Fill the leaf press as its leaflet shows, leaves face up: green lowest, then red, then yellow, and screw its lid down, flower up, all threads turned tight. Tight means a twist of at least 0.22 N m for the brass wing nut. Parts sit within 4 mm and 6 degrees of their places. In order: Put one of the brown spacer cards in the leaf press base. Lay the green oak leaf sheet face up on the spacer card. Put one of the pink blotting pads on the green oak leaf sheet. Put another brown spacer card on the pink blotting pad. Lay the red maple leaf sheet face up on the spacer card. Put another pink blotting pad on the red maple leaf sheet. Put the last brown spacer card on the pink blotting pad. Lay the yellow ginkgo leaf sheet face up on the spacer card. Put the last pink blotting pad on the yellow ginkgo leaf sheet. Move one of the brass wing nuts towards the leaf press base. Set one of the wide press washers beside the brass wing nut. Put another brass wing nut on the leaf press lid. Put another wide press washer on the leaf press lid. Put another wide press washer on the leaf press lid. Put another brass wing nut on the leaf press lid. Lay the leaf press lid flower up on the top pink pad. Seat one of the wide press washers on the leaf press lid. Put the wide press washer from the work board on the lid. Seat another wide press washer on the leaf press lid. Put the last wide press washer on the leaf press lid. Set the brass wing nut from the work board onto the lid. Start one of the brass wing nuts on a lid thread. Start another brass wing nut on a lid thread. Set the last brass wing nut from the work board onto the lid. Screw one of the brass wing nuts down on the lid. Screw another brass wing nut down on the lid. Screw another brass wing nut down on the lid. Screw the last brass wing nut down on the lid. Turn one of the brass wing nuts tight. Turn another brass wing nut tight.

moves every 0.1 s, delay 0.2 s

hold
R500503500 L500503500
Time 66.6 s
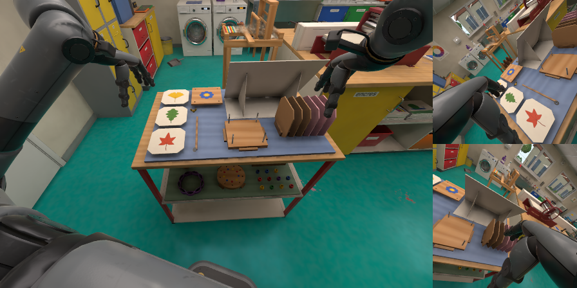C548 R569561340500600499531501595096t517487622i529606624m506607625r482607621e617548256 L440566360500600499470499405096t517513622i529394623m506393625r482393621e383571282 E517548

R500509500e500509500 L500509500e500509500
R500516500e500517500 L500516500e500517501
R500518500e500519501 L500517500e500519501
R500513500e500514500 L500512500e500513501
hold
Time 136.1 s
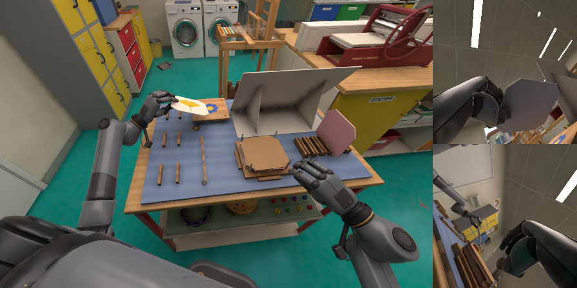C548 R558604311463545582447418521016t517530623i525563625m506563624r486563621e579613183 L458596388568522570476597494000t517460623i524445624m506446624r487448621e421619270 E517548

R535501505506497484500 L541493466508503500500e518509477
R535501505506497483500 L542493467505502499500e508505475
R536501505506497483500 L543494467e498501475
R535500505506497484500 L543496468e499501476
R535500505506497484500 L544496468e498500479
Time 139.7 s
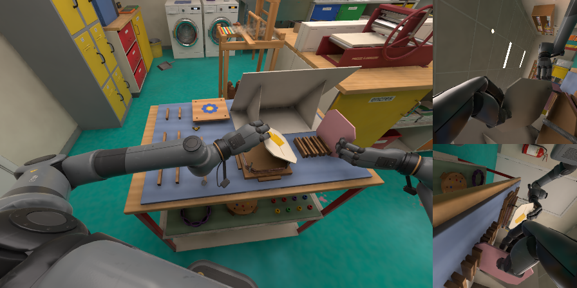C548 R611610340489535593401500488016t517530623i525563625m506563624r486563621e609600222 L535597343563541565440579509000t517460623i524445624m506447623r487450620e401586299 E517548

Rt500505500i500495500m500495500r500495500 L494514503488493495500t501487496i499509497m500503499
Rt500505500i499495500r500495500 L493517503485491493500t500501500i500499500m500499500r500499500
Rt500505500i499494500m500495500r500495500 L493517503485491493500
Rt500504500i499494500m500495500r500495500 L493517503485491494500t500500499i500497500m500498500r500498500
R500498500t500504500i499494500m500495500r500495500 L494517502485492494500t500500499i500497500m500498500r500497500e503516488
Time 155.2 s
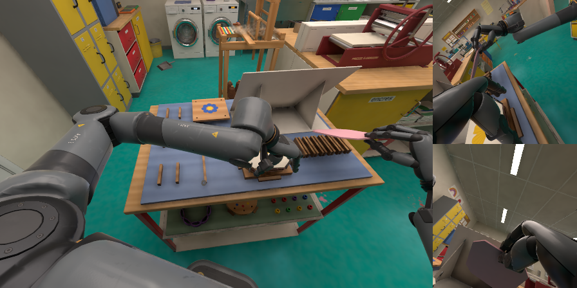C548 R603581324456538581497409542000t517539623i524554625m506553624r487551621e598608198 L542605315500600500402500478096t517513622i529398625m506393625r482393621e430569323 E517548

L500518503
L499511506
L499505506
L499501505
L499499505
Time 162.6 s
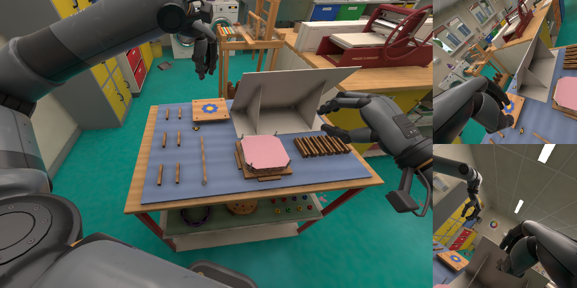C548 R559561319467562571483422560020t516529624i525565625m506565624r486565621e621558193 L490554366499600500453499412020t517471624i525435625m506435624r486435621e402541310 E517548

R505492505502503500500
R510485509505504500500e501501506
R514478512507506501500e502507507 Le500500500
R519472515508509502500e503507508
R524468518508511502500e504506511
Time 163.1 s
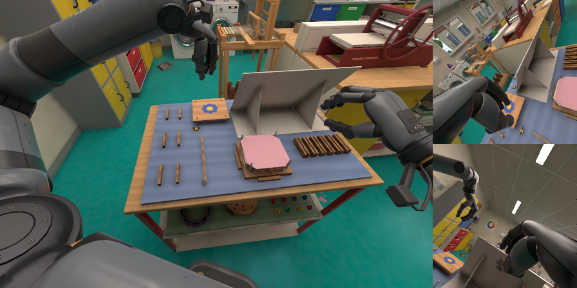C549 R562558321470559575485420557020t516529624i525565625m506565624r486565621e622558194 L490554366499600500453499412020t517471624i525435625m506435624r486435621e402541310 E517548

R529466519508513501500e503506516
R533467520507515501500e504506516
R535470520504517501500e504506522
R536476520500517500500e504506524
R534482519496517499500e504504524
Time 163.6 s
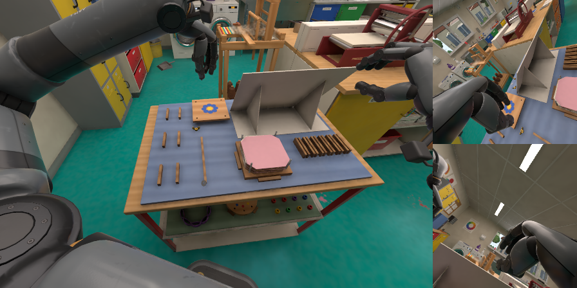C548 R576540331486547587498412547020t516529624i525565625m506565624r486565621e624560201 L490554366499600500453499412020t517471624i525435625m506435624r486435621e402540310 E517548

R531488518492516498500e503501528
R524495516487513497500e503499528
R516502514482509495500e502494530
R507509511479506494500e501492530
R501514508477503495500e500491529
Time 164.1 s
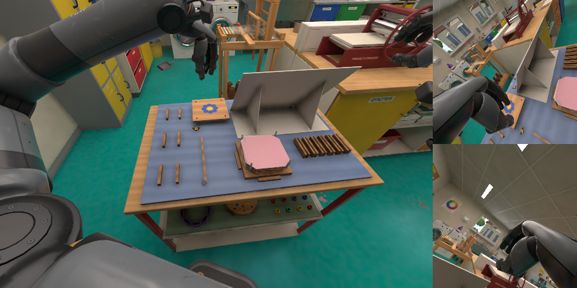C548 R595531341512557582510418556020t516529624i525565625m506565624r486565621e626561215 L490554366499600500453499412020t517471624i525435625m506435624r486435621e402540310 E517548

R498521505474502502500e499491528
R495525502473502509500e498491527
R490525499474501512500e497491526
R485523495475500510500e496491525
R483518491477498508500
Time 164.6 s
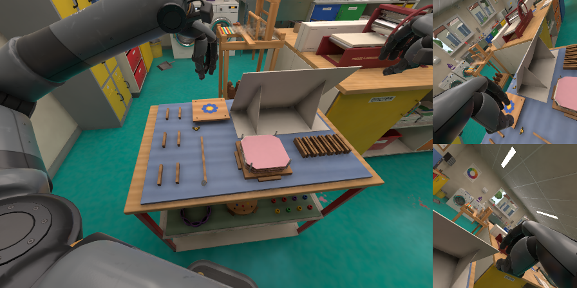C548 R596542344516586548515450585020t516529624i525565625m506565624r486565621e625556231 L490553366499600500453499412020t517471624i525435625m506435624r486435621e402540310 E517548

R482514489479497506500
R484510488483497504500
R487506490487497502500
R491503493490497501500e498493508
R495502496494498501500
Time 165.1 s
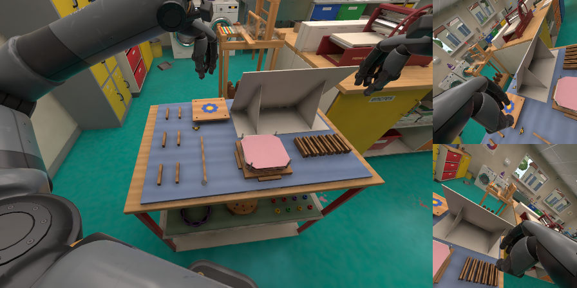C548 R587551338501600510516490598020t516529624i525565625m506565624r486565621e623552242 L490553366499600500453499412020t517471624i525435625m506435624r486435621e402540310 E517548

R498500498
hold
hold
hold
Lt500501500i500498500m500501500
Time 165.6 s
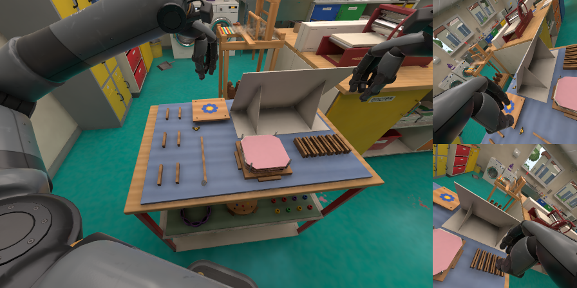C548 R585553335500600500514500599020t516529624i525565625m506565624r486565621e622550244 L490554366499600500453499412020t517471624i525435625m506435624r486435621e402540310 E517548

Lt499510501i501489502m500507496r500505497
Lt499524502i502474502m500520477r501518485
Lt500533499i503467499m500521460r502526466
Lt501531496i503473496m500512463r501520457
Lt501520496m500501476r500506467
Lt500510498m500499489r499499480
hold
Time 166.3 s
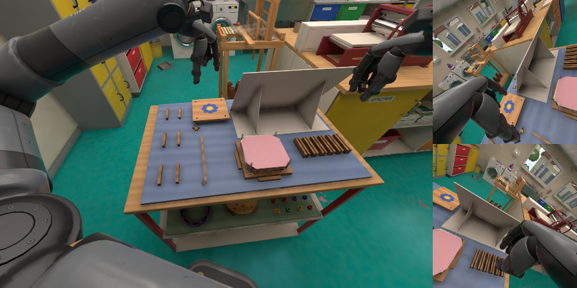C548 R585553335500600500514500599020t516529624i525565625m506565624r486565621e622550244 L490554366499600500453499412057t517503624i528401625m506457586r487461587e402540310 E517548

Li500499500
hold
Rt500495501i500507502m500496498r500499499
Rt500482502i502520503m500484485r501487491
Rt500468500i503532500m500480469r501478475
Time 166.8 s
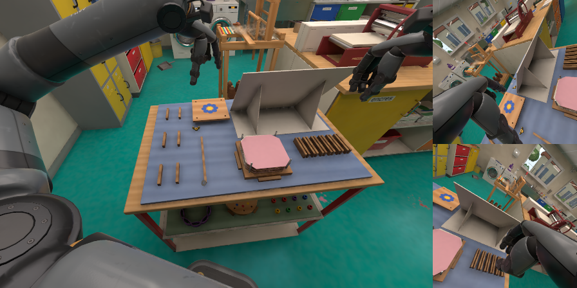C548 R585553335500600500514500599020t516529624i525565625m506565624r486565621e622550244 L490554366499600500453499412071t517513622i529394623m506456575r487460567e402540310 E517548

Rt501466497i503531497m500486462r501478457
Rt501475496i502520496m500497470r500489459
Rm500500484
Rt500495499m500499492r500501490
Ri500501500r500500496
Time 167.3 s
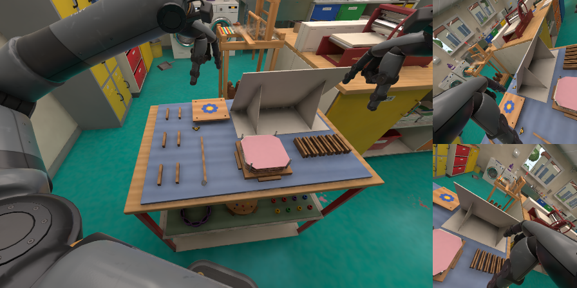C548 R585553335500600500514500599068t517490623i529604624m506545580r487540573e622550244 L490554366499600500453499412071t517513622i529394623m506456575r487460567e402540310 E517548

Rr500500498
B498500503
B493500511
B487500522
R498499498 L497498498 B481499534
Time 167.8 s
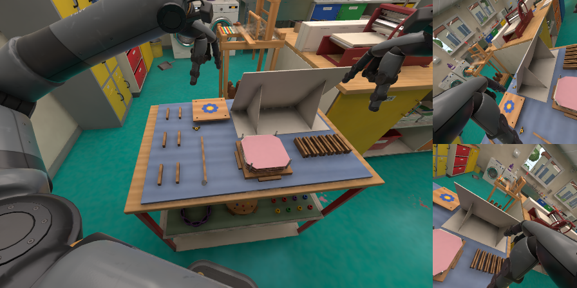C549 R585553335500600500514500599071t517487622i529605624m506544575r487540567e622550244 L490554366499600499453499412071t517513622i529394623m506456575r487460567e402540310 E517548

B476499544
R497499499 L497499499500499499500 B471499552
L499500499 B466498558
R500499499 B462498566
L499499498 B459497571
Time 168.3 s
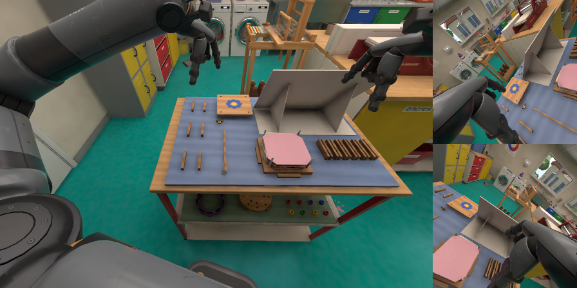C549 R584553335500600500514500599071t517487622i529605624m506544575r487540567e624550243 L489554366500600499454499411071t517513622i529394623m506456575r487460567e405540313 E517548

R499499499 B456497575
B454496579
B453496580
B453496579
B454497576
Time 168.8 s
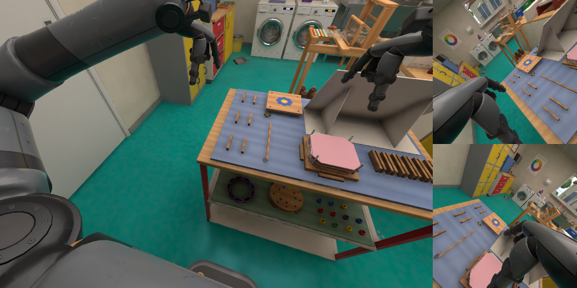C549 R584553336500600500514500599071t517487622i529605624m506544575r487540567e624550243 L489554366500600499454499411071t517513622i529394623m506456575r487460567e406540314 E517548

B455497575
B458497571
B460497568
B464497561
B469498552
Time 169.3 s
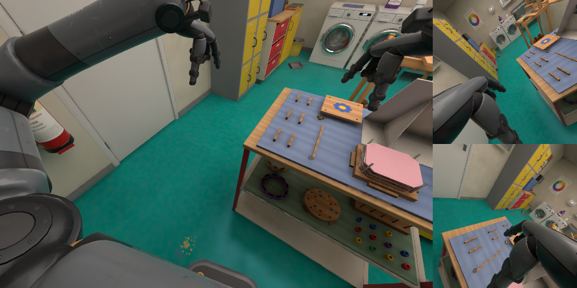C548 R584553336500600500514500599071t517487622i529605624m506544575r487540567e624551243 L489553366500600499454499411071t517513622i529394623m506456575r487460567e405540314 E517548

R502500500 L502500500 B474498541
B479499533
B485499524
L502501501 B491499516
R502501500 L502501501 B498499508
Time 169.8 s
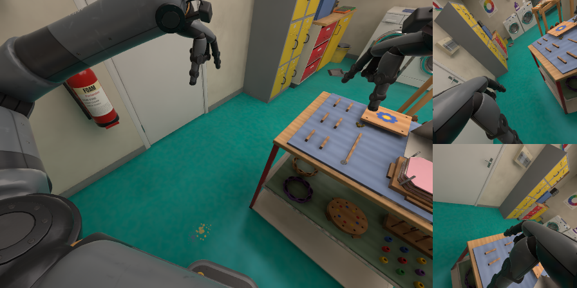C548 R584553336500600500514500599071t517487622i529605624m506544575r487540567e623550245 L489553366500600499454500411071t517513622i529394623m506456575r487460567e403540311 E517548

B505499509
B514499519
R500501502 L500500502 B524500535
R498501504 B533501550
R497501505 L497502504 B541502561
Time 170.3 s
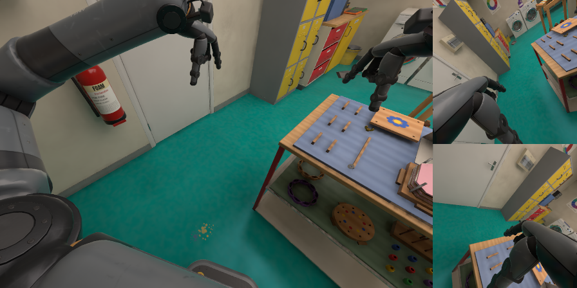C548 R585553336500600501514500599071t517487622i529605624m506544575r487540567e622551242 L490553366500600500454500411071t517513622i529394623m506456575r487460567e402541310 E517548

B547503567
R499500501 L499501501 B552504573
B556504577
B559505580
L498501502500500500500 B560505581
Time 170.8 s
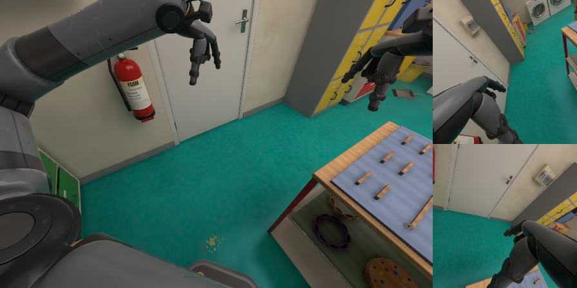C548 R584553336500600500514500599071t517487622i529605624m506544575r487540567e622551238 L489553366500600499454499411071t517513622i529394623m506456575r487460567e403540309 E517548

R498500501 L498500501 B559505579
B557505574
B554505570
B548504561
B541503551
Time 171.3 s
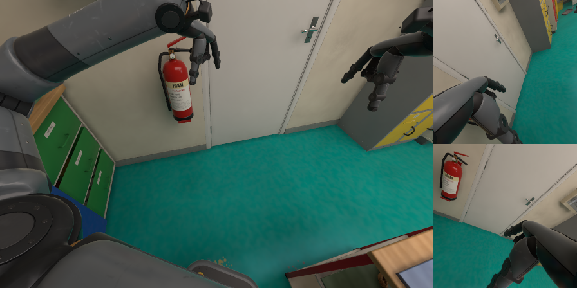C549 R584553336500600500514500599071t517487622i529605624m506544575r487540567e622550238 L489553366499600499454499411071t517513622i529394623m506456575r487460567e403540309 E517548

R500499497 L500499498 B534502541
L501499497 B526502530
R501499497 B516502518
L501498497 B506501506
R501498496 B502501498
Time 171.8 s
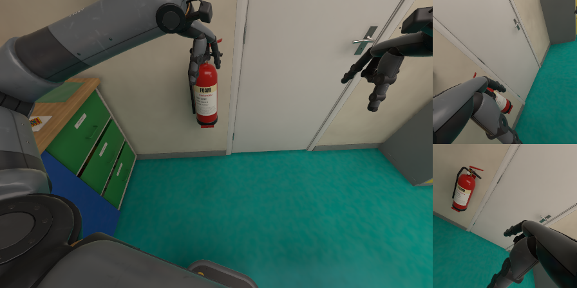C549 R584553335500600500514500599071t517487622i529605624m506544575r487540567e622550242 L489554366500600499454499411071t517513622i529394623m506456575r487460567e402540308 E517548

B504501496
L501500500 B508501495
B511501492
B515501488
B519501484
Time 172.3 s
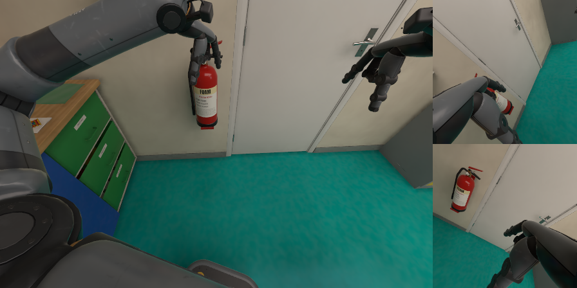C548 R585553335500600500514500599071t517487622i529605624m506544575r487540567e622551244 L490553366500600500454500411071t517513622i529394623m506456575r487460567e402541309 E517548

R501499499 B522501481
B525501477
R501501501 B528500473
L501500501 B531500469
B534499466
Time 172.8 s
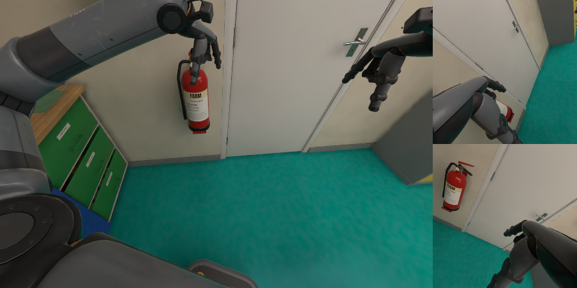C548 R585553335500600500514500599071t517487622i529605624m506544575r487540567e622551244 L490553366500600500454500411071t517513622i529394623m506456575r487460567e401541308 E517548

B538499464
L501500500500501500500 B541499462
B544498461
B547498459
R501500500 B549497458
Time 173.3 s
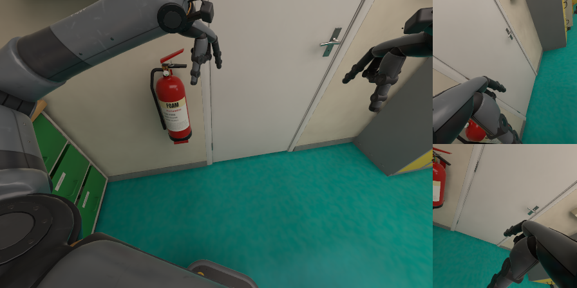C548 R585553335500600500514500599071t517487622i529605624m506544575r487540567e622551243 L490553366500600500453500412071t517513622i529394623m506456575r487460567e401541307 E517548

B551497458
B555497455
B557496456
B559496455
B561496455
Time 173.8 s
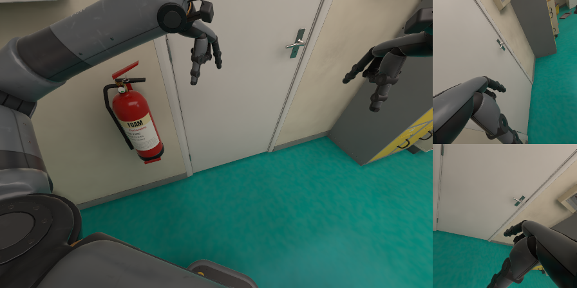C548 R585553335500600500514500599071t517487622i529605624m506544575r487540567e621551243 L490553366500600500453500412071t517513622i529394623m506456575r487460567e400541306 E517548

B563496456
B565496453
B566496454
B567496453
B569496452
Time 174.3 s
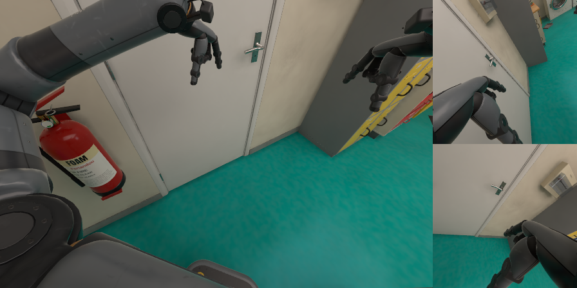C549 R585553335500600500514500599071t517487622i529605624m506544575r487540567e621550243 L490553366500600500453499412071t517513622i529394623m506456575r487460567e400541305 E517548

B571496451
B571496451
B572495449
B575495447
B575495449
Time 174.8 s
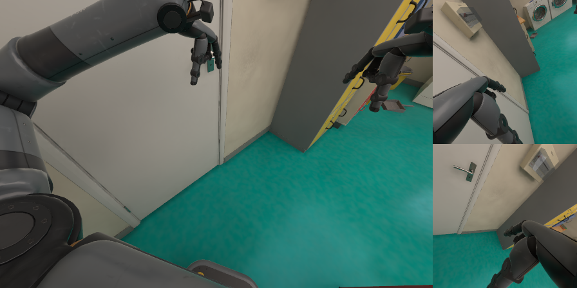C549 R585553335500600500514500599071t517487622i529605624m506544575r487540567e621550242 L490554366500600499453499412071t517513622i529394623m506456575r487460567e399541304 E517548

B576496449
R501500500 B575496448
B576495447
B575495446
B576496448
